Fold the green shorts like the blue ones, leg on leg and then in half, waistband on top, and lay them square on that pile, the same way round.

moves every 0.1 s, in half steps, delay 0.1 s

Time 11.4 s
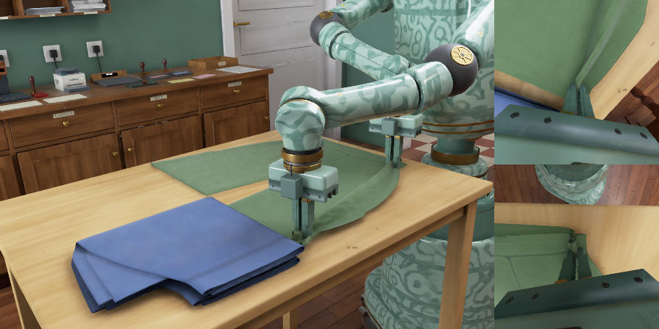C520 R583601517500600500578500437006e553523578 L519600435500600500578500438004e587534458

R497488505 L499476502497500503500
R499484502500498500500 L499470502
R501484502 L501470502497500503500
R501486502 L499472504
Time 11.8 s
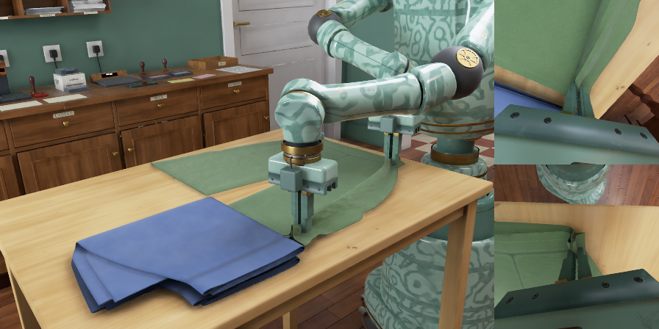C520 R583598518500600500578500438006e552521579 L518595436498600498578500438004e589535456

R499486502 L497472505498500501500
R499484502 L495470505497500503500
R499482504 L496466507
R499482504502502499500 L496466507497502503500
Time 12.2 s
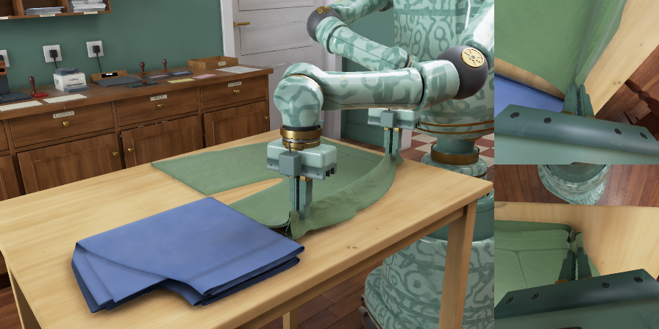C520 R582595518500600500578500438006e551519579 L518589437496600496578500438004e591535455

R497482505 L494464508
R495482505500502500500 L494466510497502503500
R496482507 L493466510497500503500
R498480509500502500500 L491466513497500503500
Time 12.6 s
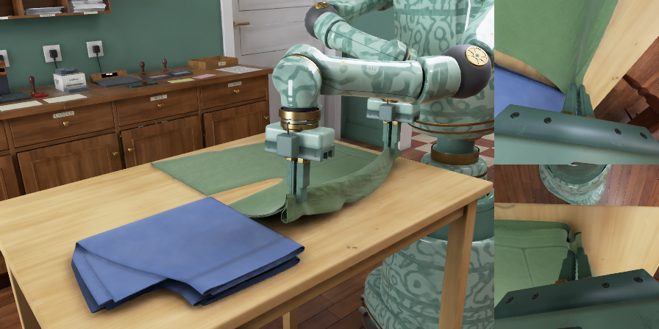C520 R581591519500600500578500437006e549516580 L516581439494600494577500437004e591534454

R496482507 L491466513497502503500
R496482507500502500500 L490468515497504503500
R494484510500502500500 L490468515497502503500
R494484510500502500500 L488468516497502503500
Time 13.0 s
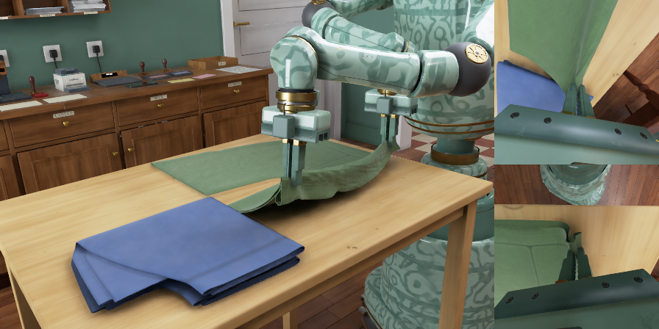C520 R580587521500600500577500436006e547514582 L514575442492599491576501435004e590533454

R494482510500502500500 L488468516496502501500
R494482510500504500500 L488470518497502503500
R494484510 L487470520497504503500
R493486510502504499500e493498510 L487472520497504503500
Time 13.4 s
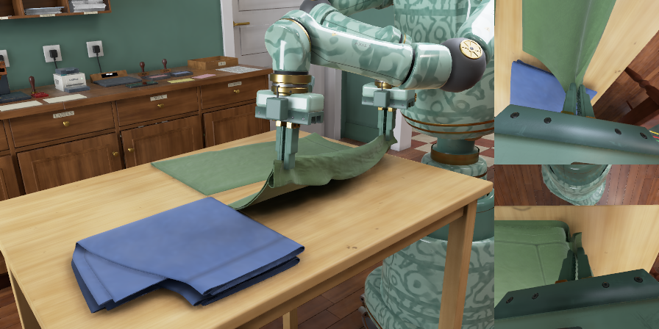C520 R579584523500600500575500434006e546511584 L512569445490599489575500434004e588531455

R493486510 L487472520497504503500
R496490507500502500500 L491482513
L497492505498500501500
hold
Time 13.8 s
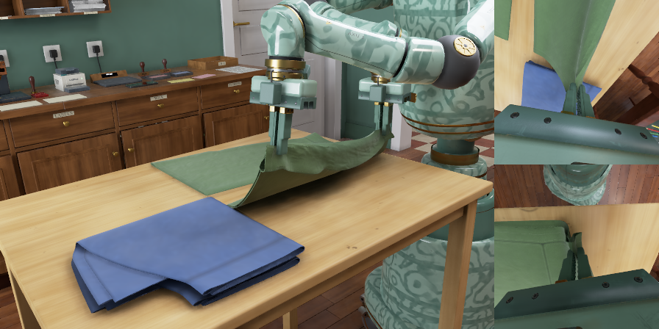C520 R578582524500600500574500433006e544511586 L509565448488599488574500433004e586530456

hold
hold
R502500501
hold
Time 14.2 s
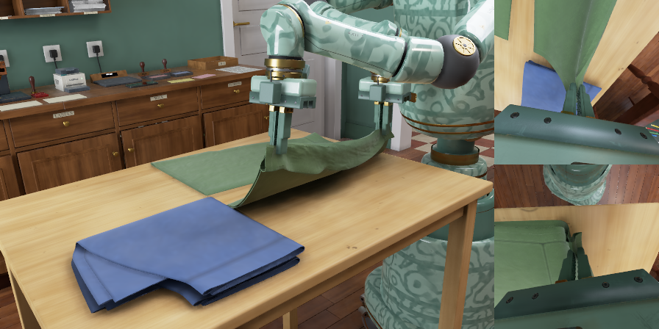C520 R578582524500600500574500433006e544511586 L509565448488599487574500433004e586530456

hold
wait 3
B501500497
B504498486
B508496470
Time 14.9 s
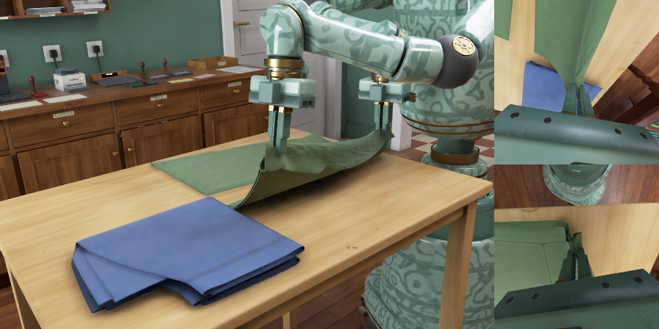C520 R576582526500600500572500431006e544511587 L506565451488599488572500431004e583530457

B512493455
B515491442
B518490434
B519489428
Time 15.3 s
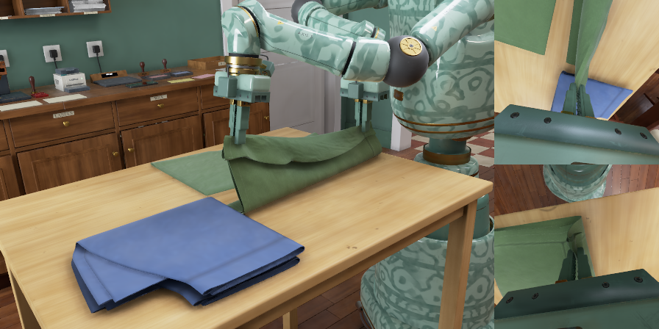C520 R563582541500600500559500420006e542511605 L481565480486599490559500419004e560530470

B519489429
B517489433
B515491443
B512493454
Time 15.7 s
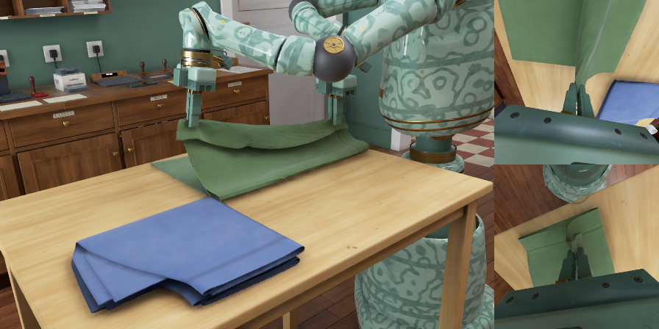C520 R553582557500600500545500411006e544511626 L461565511485599492545500411004e536530490

R502498499500500500490 B509496469
B504498486
hold
hold
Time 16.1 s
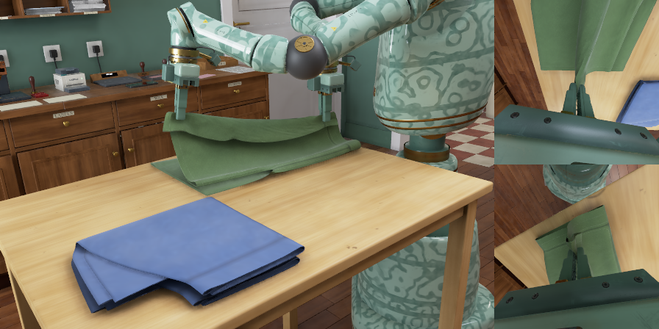C520 R550582563500600500540500408005e545511633 L456565522484599493540500408004e529530497

hold
R500500500
R500500500
hold
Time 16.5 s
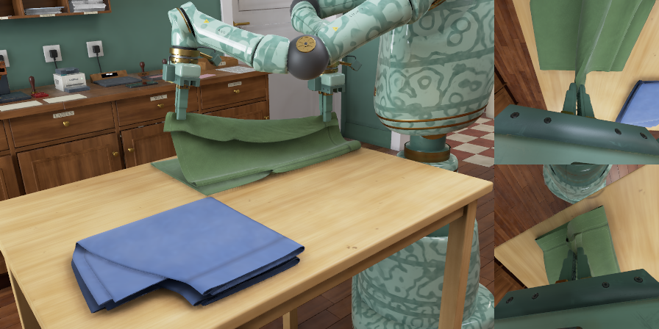C520 R550582563500600500540500408005e545511633 L456565521484599493540500408004e529530497

hold
hold
hold
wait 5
R505494495497500497500 L509488487500498500500
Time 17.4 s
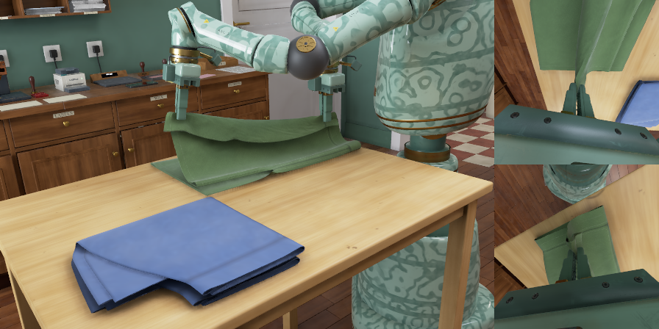C520 R550582562501600500540500409005e545511633 L457565521484599493540500408004e529530497

R509488487492498492500 L518476476500496500500
R512486484491498490500 L522470469500496500500
R512484484491498490500 L524472468500496500500
R513484486489498491500 L522472469500496500500
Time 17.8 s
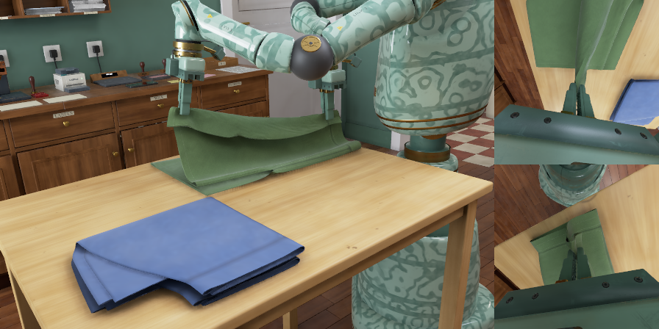C520 R552579559507600493541491409005e545512634 L461559515484598493543500410004e531530491

R513486486489498491500 L522472469500494500500
R514486484489500489500 L526470466500494500500
R514486482489500489500 L530470460500494500500
R516484481488500487500 L532470458499494498500
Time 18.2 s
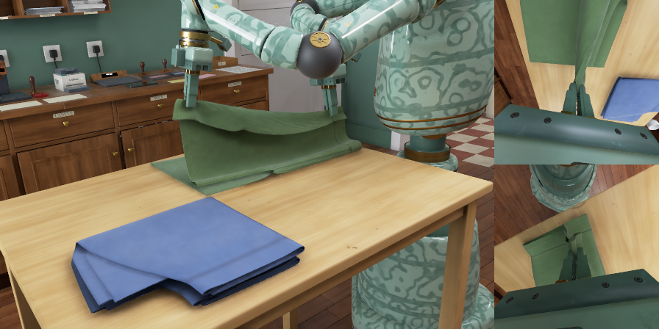C520 R555576556515598485541480411005e546514635 L466553507484598492547501412004e534527482

R517486481488500487500 L532470458499494498500e520466445
R516484481488500487500 L532470458499494498500
R516486481488500487500 L532470458500492500500
R516488481490500488500 L532476460500494500500
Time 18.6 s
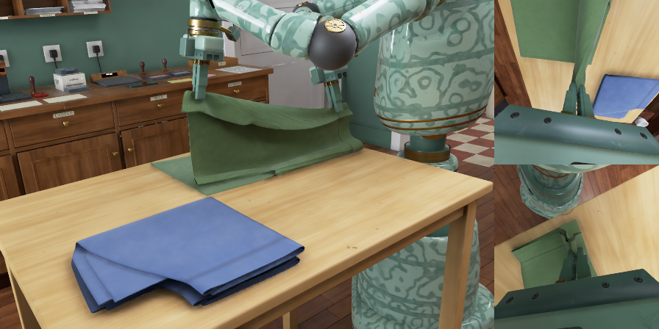C520 R558573552524594477539469413005e546518636 L473547499484598491551500414004e539521471

R514492482491502490500 L530484460500496500500
R516492481492502492500 L529488461499496498500
R516494483490502493500 L529488461499494498500
R516492483489502491500 L529488461500494500500
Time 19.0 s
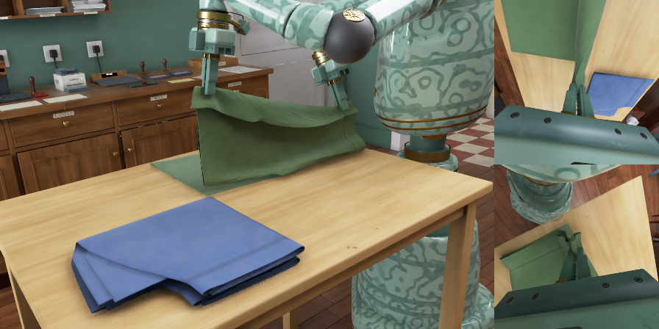C520 R560572548528592472536463415005e547521636 L478545491485598490553500415004e545518463

R514492484491502490500 L529488463500496500500
R514492482491502490500 L529486461500496500500
R514494484492502492500 L527488463500496500500
R510496491495500495500 L517492479
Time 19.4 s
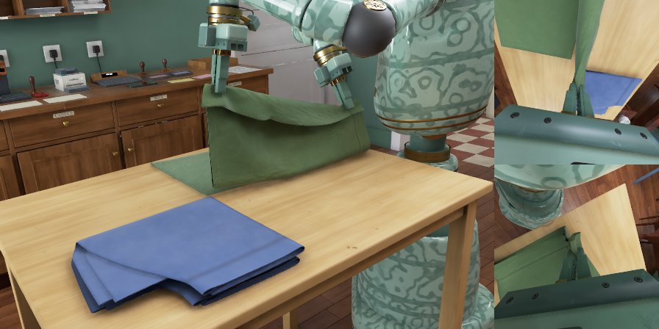C520 R563571544534588466532455417005e549524635 L484543483485598490556500417004e552514456

L506496492500498500500
hold
hold
hold
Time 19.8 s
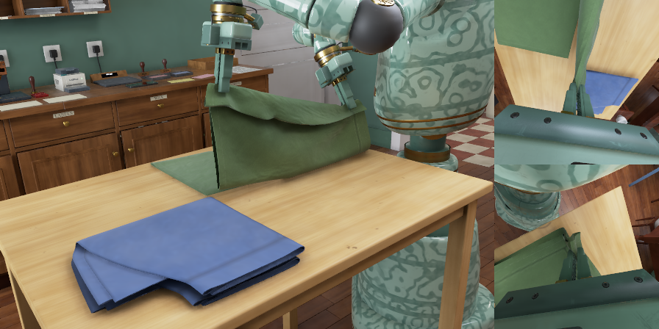C520 R563571544535587465532454417005e549524635 L484543482485598490557500418004e552513456

hold
hold
R502498499
hold
